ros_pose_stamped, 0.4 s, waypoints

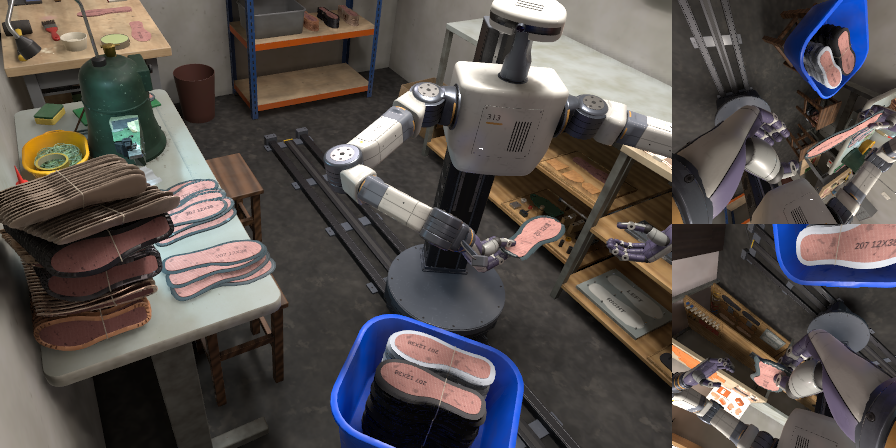R 507 -48 919, -46 89 2, 7 5 -100, 0, tips 15 36 124, 21 51 125, 4 51 125, -12 47 122, -28 49 109. L 437 230 918, -39 -92 2, -20 10 97, 40, tips 15 -19 124, 21 -74 125, 4 -74 125, -13 -74 122, -28 -77 109. Base. Camera 1386 -457 1706, -76 1 -65, -4 100 6
right_pose: {position: {x: 0.5069, y: -0.0477, z: 0.9192}, orientation: {x: -0.673, y: -0.195, z: 0.138, w: 0.700}}
right_gripper: {position: 0.0000}
right_thumb: {thumb_x: 0.0152, thumb_y: 0.0365, thumb_z: 0.1237}
right_index: {index_x: 0.0213, index_y: 0.0507, index_z: 0.1253}
right_middle: {middle_x: 0.0039, middle_y: 0.0513, middle_z: 0.1249}
right_ring: {ring_x: -0.0120, ring_y: 0.0471, ring_z: 0.1218}
right_little: {little_x: -0.0280, little_y: 0.0492, little_z: 0.1092}
left_pose: {position: {x: 0.4368, y: 0.2297, z: 0.9176}, orientation: {x: 0.667, y: -0.216, z: -0.060, w: 0.710}}
left_gripper: {position: 0.0400}
left_thumb: {thumb_x: 0.0152, thumb_y: -0.0190, thumb_z: 0.1245}
left_index: {index_x: 0.0214, index_y: -0.0736, index_z: 0.1253}
left_middle: {middle_x: 0.0037, middle_y: -0.0743, middle_z: 0.1254}
left_ring: {ring_x: -0.0129, ring_y: -0.0743, ring_z: 0.1217}
left_little: {little_x: -0.0276, little_y: -0.0767, little_z: 0.1091}
base: {forward: 0.0000, left: 0.0000, turn_left: 0.000}

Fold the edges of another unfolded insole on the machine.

right_pose: {position: {x: 0.5280, y: -0.0956, z: 0.9183}, orientation: {x: -0.699, y: -0.036, z: -0.018, w: 0.714}}
right_thumb: {thumb_x: 0.0176, thumb_y: 0.0499, thumb_z: 0.1189}
right_index: {index_x: 0.0201, index_y: 0.0424, index_z: 0.1224}
right_middle: {middle_x: 0.0042, middle_y: 0.0480, middle_z: 0.1233}
right_ring: {ring_x: -0.0120, ring_y: 0.0470, ring_z: 0.1218}
right_little: {little_x: -0.0279, little_y: 0.0492, little_z: 0.1092}
left_pose: {position: {x: 0.4367, y: 0.2297, z: 0.9177}, orientation: {x: 0.667, y: -0.216, z: -0.060, w: 0.710}}
left_gripper: {position: 0.0399}
left_thumb: {thumb_x: 0.0156, thumb_y: -0.0187, thumb_z: 0.1240}
left_index: {index_x: 0.0214, index_y: -0.0737, index_z: 0.1253}
left_middle: {middle_x: 0.0037, middle_y: -0.0745, middle_z: 0.1255}
left_ring: {ring_x: -0.0129, ring_y: -0.0744, ring_z: 0.1217}
left_little: {little_x: -0.0275, little_y: -0.0767, little_z: 0.1090}
base: {forward: 0.0000, left: 0.0001, turn_left: 0.000}
